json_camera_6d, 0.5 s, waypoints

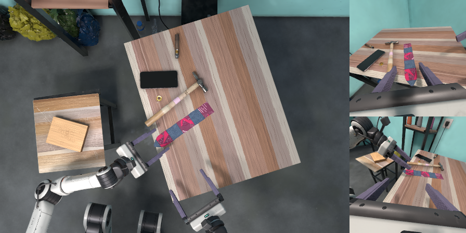R 48 252 1207, -46 -67 58, 83 -56 2, 128. L -61 96 1259, 67 -45 59, 58 81 -4, 78. Camera 1933, -1 -5 -100
{"right": {"position": [0.048, 0.252, 1.207], "rotation": [-0.312, -0.492, -0.813, 0.831, -0.556, 0.018], "gripper": 0.128}, "left": {"position": [-0.061, 0.096, 1.259], "rotation": [0.456, -0.369, -0.810, 0.581, 0.813, -0.043], "gripper": 0.078}}

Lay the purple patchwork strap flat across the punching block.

{"right": {"position": [0.075, 0.261, 1.202], "rotation": [-0.294, -0.503, -0.813, 0.851, -0.526, 0.017], "gripper": 0.128}, "left": {"position": [-0.052, 0.098, 1.266], "rotation": [0.456, -0.371, -0.809, 0.576, 0.816, -0.049], "gripper": 0.078}}
